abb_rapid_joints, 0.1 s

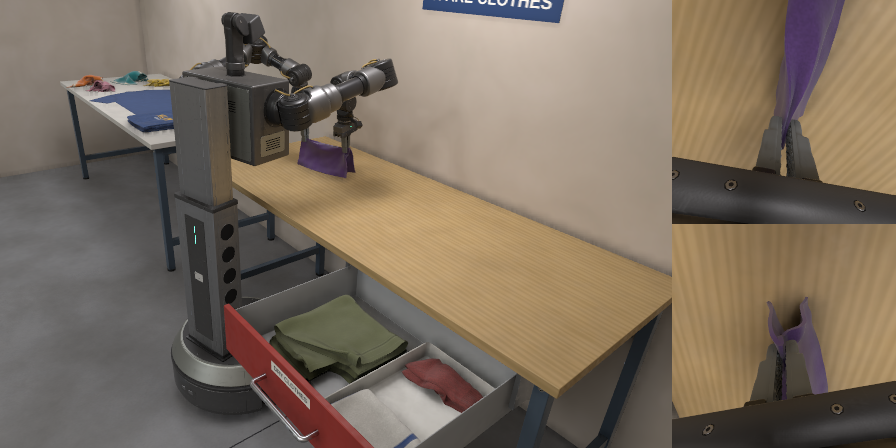R joints 106 19 -111 106 -71 4 85, 526 -143 300, 12 0 -99, -99 0 -12, 6. L joints 109 9 -115 103 -65 7 93, 520 81 302, 12 0 -99, -99 -1 -12, 7. Torso joints 737. Base. Camera -1178 -1366 968, 72 53 -44, 61 -79 4
T_ROB_R: MoveAbsJ [106.3,19.3,-110.7,105.8,-70.8,3.8,85.4], vmax, fine, tool0;
T_ROB_R: g_MoveTo 6.5;
T_ROB_L: MoveAbsJ [109.4,9.3,-114.7,102.7,-65.5,7.0,92.7], vmax, fine, tool0;
T_ROB_L: g_MoveTo 7.1;
Set_torso [736.5];
Set_base [0.0,0.0,0.0];

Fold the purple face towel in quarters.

T_ROB_R: MoveAbsJ [110.6,19.2,-112.9,109.1,-68.4,-0.6,88.4], vmax, fine, tool0;
T_ROB_R: g_MoveTo 5.1;
T_ROB_L: MoveAbsJ [112.4,9.4,-114.7,105.8,-65.6,1.7,95.4], vmax, fine, tool0;
T_ROB_L: g_MoveTo 6.0;
Set_torso [738.1];
